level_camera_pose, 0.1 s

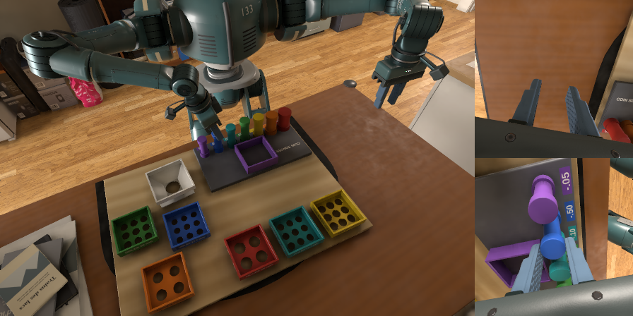R -91 575 574, 25 96 12, -41 0 91, 29. L 375 487 581, 1 100 0, -95 1 -30, 33. Base. Camera 683, -4 77 63, 100 5 0
R477644394525596512459500591029 L594622395501600500405501470033 B500500500

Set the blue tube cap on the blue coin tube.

R477644393524596511459500591000
